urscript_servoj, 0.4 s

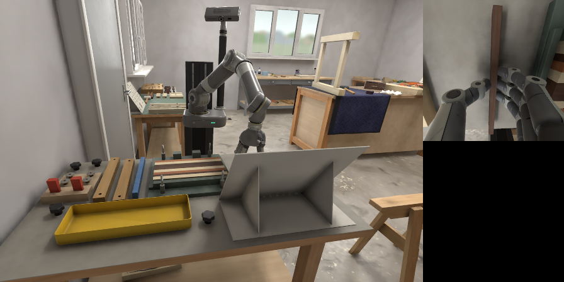R joints -42 46 -32 79 1 72 71, 661 227 879, 1 -6 -100, 13 -99 6, 8, tips 0 -16 175, 30 15 178, 0 15 177, -30 15 178. Torso joints 684. Base. Camera 1546 -4 1353, -93 6 -37, 5 100 3
servoj([-0.7343, 0.8101, -0.5515, 1.3823, 0.0248, 1.2604, 1.2361])
rq_move(242)
set_thumb([0.000, -0.016, 0.175])
set_index([0.030, 0.015, 0.178])
set_middle([0.000, 0.015, 0.177])
set_ring([-0.030, 0.015, 0.178])
set_torso([0.684])
set_base([0.000, 0.000, 0.0000])

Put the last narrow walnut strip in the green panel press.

servoj([-0.7525, 0.7669, -0.5892, 1.3485, -0.0190, 1.3617, 1.2002])
rq_move(255)
set_thumb([0.000, 0.006, 0.164])
set_index([0.030, 0.001, 0.173])
set_middle([0.000, 0.002, 0.172])
set_ring([-0.030, 0.001, 0.173])
set_base([0.000, 0.000, -0.0002])
